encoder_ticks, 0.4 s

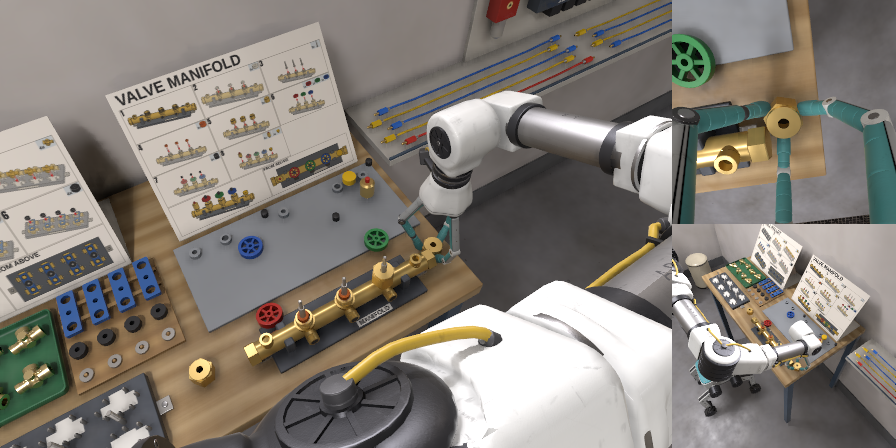R joints 47 83 -74 88 -94 63 -52, 394 -526 21, 0 0 -100, -54 -84 0, 31, tips 0 -22 199, 19 11 199, -19 11 199. Torso joints 513. Base. Camera 10 -193 769, 55 -20 -81, -38 -92 -3
2579,2998,1211,3050,973,2766,1457,31,0,-22,199,19,11,199,-19,11,199,513,0,0,2048

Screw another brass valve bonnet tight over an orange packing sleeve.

2611,3039,1245,3099,986,2833,1462,16,0,-10,195,-1,0,193,-2,1,193,513,0,0,2048
